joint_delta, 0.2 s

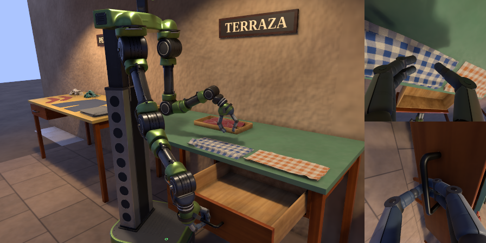R joints 45 27 46 5 -74 -112, 495 -487 694, 29 65 -71, 29 65 71, 0, tips 0 -7 143, 12 5 146, -12 6 146. L joints -17 -9 126 -8 -68 -165, 474 113 893, 16 -7 -98, 99 -5 16, 36, tips 0 27 146, 12 -26 146, -12 -26 146. Torso joints 618. Base. Camera 762 -1368 1355, -35 90 -26, 94 35 -4

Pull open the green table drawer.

R502500503500499499500t500497500i500502499m500502499 L500500499500500500501t500501500i500499500m500500500 B500500500
